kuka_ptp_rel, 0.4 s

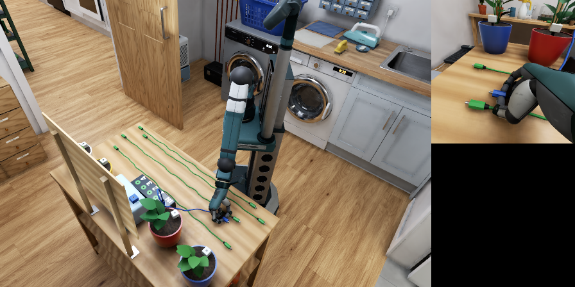R joints -80 36 114 -19 49, 128 604 -1, -39 42 -82, 73 68 0, 4, tips 18 32 107, 20 58 108, 7 44 69. Torso joints 516. Base. Camera 171 1245 1038, 1 -73 -69, -100 -6 4

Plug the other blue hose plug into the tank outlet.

PTP_REL {A1 0.00, A2 -0.14, A3 0.13, A4 0.01, A5 -0.01}
GRIP(10.7)
SET_index({index_x -1.3, index_y 1.7, index_z 0.2})
SET_middle({middle_x 0.0, middle_y -0.1, middle_z 4.7})
